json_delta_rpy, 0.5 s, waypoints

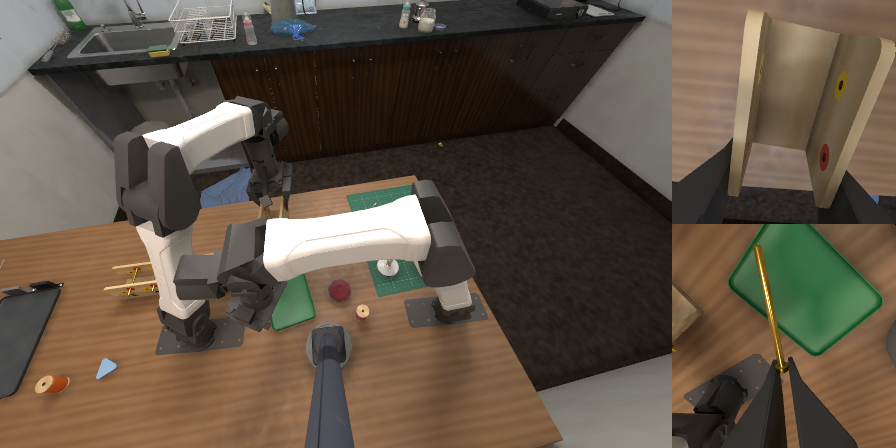R 113 113 119, 5 17 -98, -42 -89 -17, 9. L 347 118 106, -7 -5 -100, 4 100 -5, 60. Camera -88 -7 634, 57 -6 -82, -10 -100 0

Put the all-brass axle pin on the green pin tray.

{"right": {"position": {"x": -9.5, "y": -11.6, "z": -39.5}, "rotation": {"roll": -5.9, "pitch": 4.0, "yaw": 1.9}, "grip": 0.00}, "left": {"position": {"x": 44.7, "y": 13.9, "z": -39.1}, "rotation": {"roll": 3.7, "pitch": -2.1, "yaw": -32.4}, "grip": 0.66}}
